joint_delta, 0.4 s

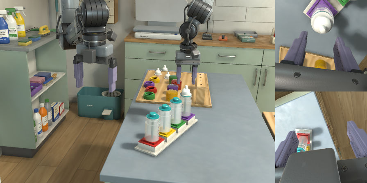R joints 1 1 30 114 0 -115 40, 369 -437 282, 0 0 -100, -94 -35 0, 94. L joints 63 18 -98 89 -72 -25 -74, 394 50 180, 1 0 -100, -80 -59 0, 50. Torso joints 719. Base. Camera 1040 -1087 605, -58 74 -35, 78 62 2

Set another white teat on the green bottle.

R500500500501500499500500 L498632444667539458528501 B500500500
